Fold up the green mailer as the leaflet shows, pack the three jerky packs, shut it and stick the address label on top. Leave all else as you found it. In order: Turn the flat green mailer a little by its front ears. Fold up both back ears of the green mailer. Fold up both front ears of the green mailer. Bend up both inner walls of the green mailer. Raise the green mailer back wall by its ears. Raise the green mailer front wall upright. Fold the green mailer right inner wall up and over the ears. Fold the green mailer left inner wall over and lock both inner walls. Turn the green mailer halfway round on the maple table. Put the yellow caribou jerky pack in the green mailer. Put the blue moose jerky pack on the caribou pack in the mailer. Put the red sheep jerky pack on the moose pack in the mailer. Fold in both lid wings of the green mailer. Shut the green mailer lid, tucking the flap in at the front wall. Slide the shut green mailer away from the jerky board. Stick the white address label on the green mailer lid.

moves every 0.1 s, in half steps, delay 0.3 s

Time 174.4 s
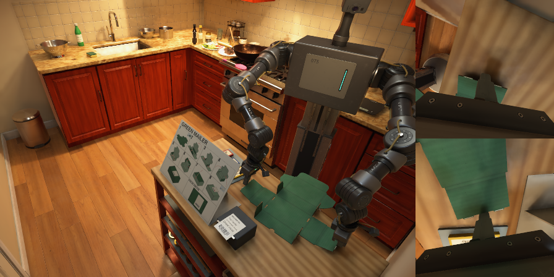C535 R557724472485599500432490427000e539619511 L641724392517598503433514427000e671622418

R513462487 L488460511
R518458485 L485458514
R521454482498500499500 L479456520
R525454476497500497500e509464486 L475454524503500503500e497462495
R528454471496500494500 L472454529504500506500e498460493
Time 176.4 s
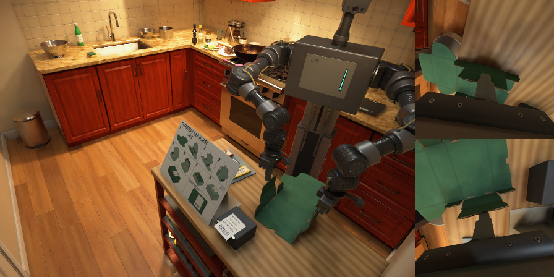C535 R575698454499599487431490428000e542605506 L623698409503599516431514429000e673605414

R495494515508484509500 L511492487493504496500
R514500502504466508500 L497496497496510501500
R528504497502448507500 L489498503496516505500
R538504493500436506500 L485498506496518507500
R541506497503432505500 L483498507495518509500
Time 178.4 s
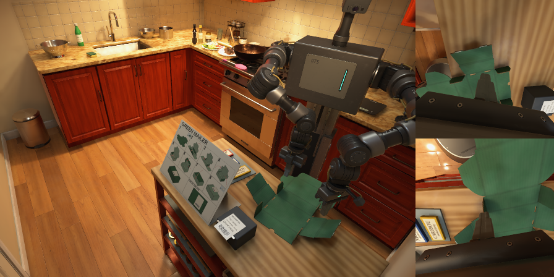C535 R603706469489599489573500431000e564602493 L620694405495600495407494464000e677597413

hold
hold
R499502502500500500536
R501504503
R501506503500502500500
R502508501
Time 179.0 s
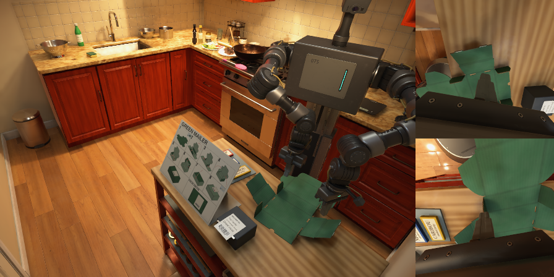C535 R603706469489599489572500431000e564602493 L620694405495600495407494463000e677597413

R500516500
R499528497
R495540496e498544506
R494548494e492554510
R493544496e494550511
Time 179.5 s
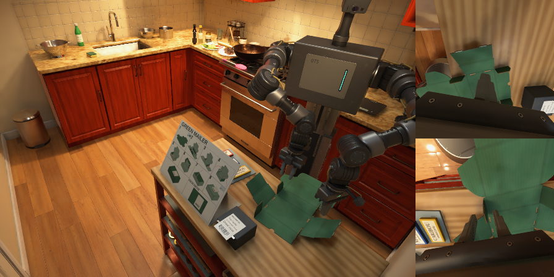C535 R603708469489599489572500430036e565604493 L620694405495600495407494463000e677597413

R497536497e500534506
R498520499
R500506500
hold
hold
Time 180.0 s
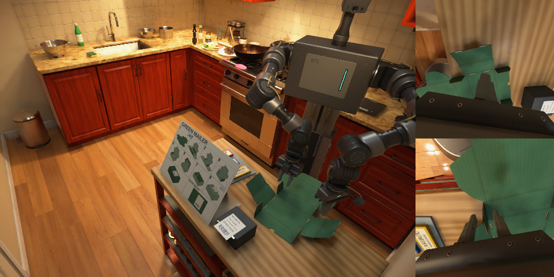C535 R602719468489599489572500430036e564615495 L620694405496600495407494463000e677597413

R500500500498500499464 L500500500500500500536
hold
R500500500500500500500
hold
hold
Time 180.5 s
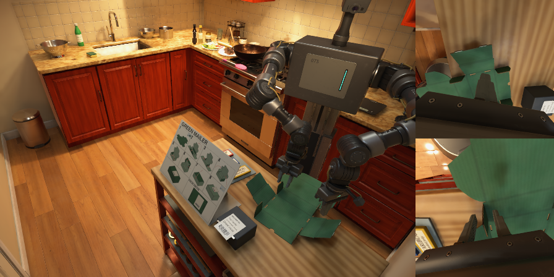C535 R602720468489599489572500431034e564615495 L620694405496600495407494463000e677597413

hold
L499498502500502500500
R499498502503500497500 L494498506500508500500
R498496506506500494500 L488500511503514499500
R495494509509500492500 L482502515505522497500
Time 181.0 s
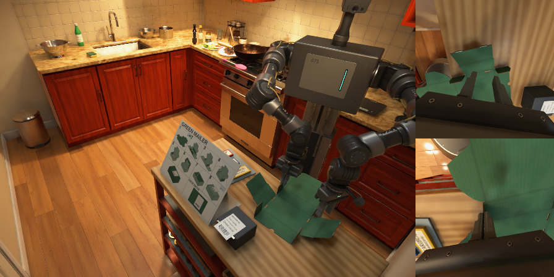C535 R602720467489599489572500430002e564615495 L620694405496600495407494464036e677597413

R494494513509500490500 L477502518506526496500
R493494516512500489500 L475500519506530496500
R491494522513500485500 L477500520508530496500
R489494526515500486500 L477500518507530498500
R491494529515498486500 L477500518505528497500
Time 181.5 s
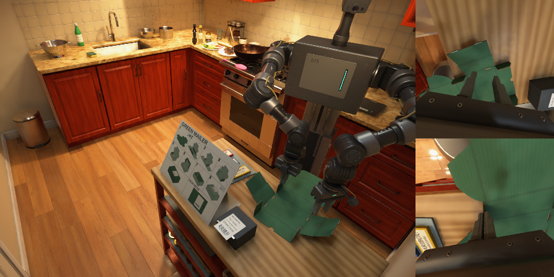C535 R601719469494600494572500431002e561615496 L617695408497600499403497477036e673597414

R490492530518498485500 L477500520506528496500
R488492532518500483500 L477500520508528496500
R488494532519500481500 L477500520508530496500
R488496532521498482500 L477500520505530497500
R488496530520498483500 L477500520505530497500
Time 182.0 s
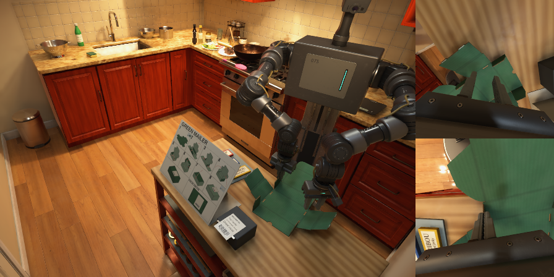C535 R599717475506600506573500432002e553614500 L611695413501600505400500504036e664596418

R489496528518500485500 L477502518506528496500
R489496526517500487500 L477502520508530496500
R490496524515500486500 L477502520508530496500
R491498520514500488500 L477504518505528497500
R494498517511500491500 L479508514505526497500
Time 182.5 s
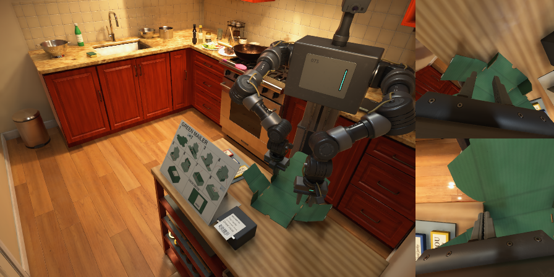C535 R596715483520596521574500432002e546615505 L605695417506599510405502530036e654596423

R496500511508500494500 L481518513508526496500
R498500508506500496500 L482528509508524496500
L485538506509522497500e456554545
L487542502509520497500e455564553
L491542503508516496500e461562557
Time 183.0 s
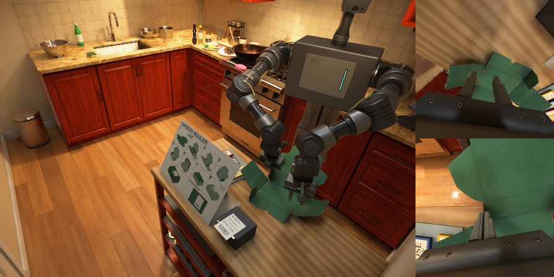C535 R593715487527592529574500433002e543615507 L599697422512598514415503553036e643599431

L491530501504514499500e471548545
L496516501e484528524
Le495512509
L501500498500500500500
hold
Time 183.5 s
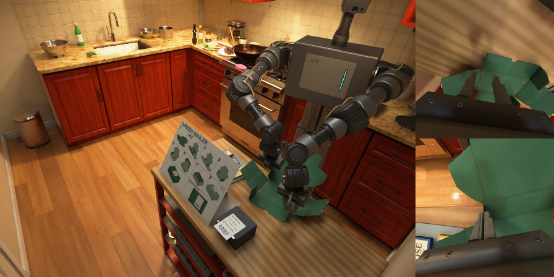C535 R593714488528591531574500433002e543616507 L596706423517597519425500566036e633612444

hold
hold
hold
L503514503
L506530506
L509544511
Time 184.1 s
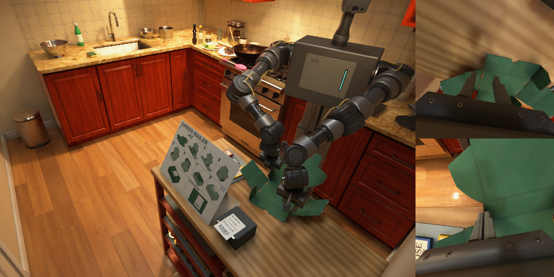C535 R593715488528591530574500433002e543616507 L596707423517597519426500567036e632614446

L509550511
L509548511
L506536506
L503520503
hold
